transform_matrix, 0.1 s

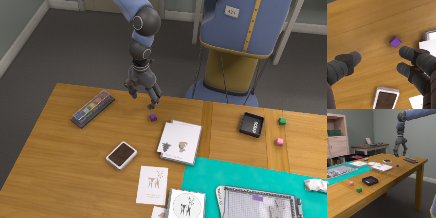R 701 -297 121, -1 0 -100, 21 98 0, 61, tips 0 -45 177, 15 38 178, -15 38 178. Camera 1414 15 1035, -59 -19 -78, -31 95 1
matrix: -0.977 0.213 -0.010 0.701 0.213 0.977 0.001 -0.297 0.010 -0.001 -1.000 0.121; gripper: 0.061; thumb: 0.000 -0.045 0.177; index: 0.015 0.038 0.178; middle: -0.015 0.038 0.178

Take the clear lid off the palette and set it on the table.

matrix: -0.969 0.247 -0.008 0.711 0.247 0.969 -0.006 -0.354 0.007 -0.007 -1.000 0.121; gripper: 0.056; thumb: 0.000 -0.041 0.177
